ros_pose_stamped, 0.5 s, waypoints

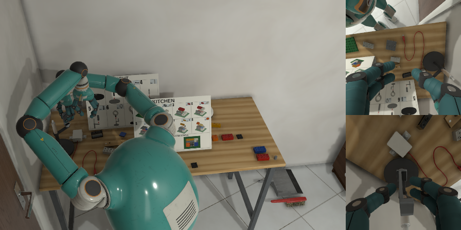R 603 -92 182, -5 20 -98, -100 2 5, 22, tips 0 -21 145, 12 19 146, -12 19 146. L 370 -55 369, -1 0 -100, 82 57 -1, 28, tips 0 23 145, 12 -22 147, -12 -22 147. Base. Camera -603 683 1416, 42 -62 -67, -81 -59 3
right_pose: {position: {x: 0.6030, y: -0.0921, z: 0.1819}, orientation: {x: -0.695, y: 0.711, z: 0.091, w: 0.054}}
right_gripper: {position: 0.0223}
right_thumb: {thumb_x: 0.0000, thumb_y: -0.0209, thumb_z: 0.1451}
right_index: {index_x: 0.0115, index_y: 0.0186, index_z: 0.1463}
right_middle: {middle_x: -0.0115, middle_y: 0.0186, middle_z: 0.1461}
left_pose: {position: {x: 0.3701, y: -0.0545, z: 0.3691}, orientation: {x: -0.465, y: -0.885, z: 0.003, w: 0.002}}
left_gripper: {position: 0.0280}
left_thumb: {thumb_x: 0.0000, thumb_y: 0.0229, thumb_z: 0.1450}
left_index: {index_x: 0.0115, index_y: -0.0223, index_z: 0.1466}
left_middle: {middle_x: -0.0115, middle_y: -0.0220, middle_z: 0.1465}
base: {forward: 0.0000, left: 0.0000, turn_left: 0.000}

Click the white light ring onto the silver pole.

right_pose: {position: {x: 0.6025, y: -0.1354, z: 0.2357}, orientation: {x: -0.695, y: 0.711, z: 0.091, w: 0.054}}
right_gripper: {position: 0.0423}
right_thumb: {thumb_x: 0.0000, thumb_y: -0.0321, thumb_z: 0.1451}
right_index: {index_x: 0.0115, index_y: 0.0312, index_z: 0.1468}
right_middle: {middle_x: -0.0115, middle_y: 0.0312, middle_z: 0.1466}
left_pose: {position: {x: 0.3704, y: -0.0544, z: 0.3686}, orientation: {x: -0.465, y: -0.885, z: 0.004, w: 0.002}}
left_gripper: {position: 0.0286}
left_thumb: {thumb_x: 0.0000, thumb_y: 0.0230, thumb_z: 0.1450}
left_index: {index_x: 0.0115, index_y: -0.0227, index_z: 0.1466}
left_middle: {middle_x: -0.0115, middle_y: -0.0221, middle_z: 0.1465}
base: {forward: -0.0002, left: -0.0001, turn_left: 0.000}
